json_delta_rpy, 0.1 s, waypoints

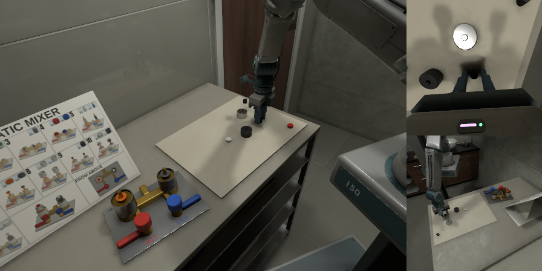R 119 -530 24, 1 -1 -100, -87 -50 0, 31. Base. Camera 542 142 571, -21 -76 -62, -94 32 -8

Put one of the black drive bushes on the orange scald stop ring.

{"arm": {"position": {"x": 1.4, "y": -0.3, "z": -2.2}, "rotation": {"roll": 0.1, "pitch": 0.4, "yaw": 0.2}, "grip": 0.00}}
